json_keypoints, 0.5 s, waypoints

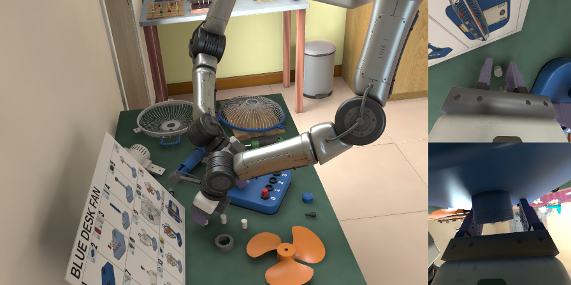R 301 8 55, -35 62 -71, -87 -49 0, 70. L 478 36 30, 18 -34 -92, -89 -46 0, 29. Base. Camera 898 770 812, -45 -70 -55, -80 59 -9
{"right": {"points": [343.1, -66.4, 139.4, 340.1, 29.7, 54.7, 262.2, -14.5, 54.7]}, "left": {"points": [455.9, 76.9, 140.5, 456.2, 24.4, 29.9, 499.3, 46.9, 30.0]}, "base": [0.0, 0.0, 0.000]}

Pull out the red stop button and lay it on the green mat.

{"right": {"points": [342.4, -65.0, 132.9, 339.7, 30.6, 47.7, 261.6, -13.5, 47.8]}, "left": {"points": [377.6, 123.0, 200.1, 365.4, 69.8, 90.5, 412.9, 80.5, 90.9]}, "base": [0.1, 0.1, 0.000]}
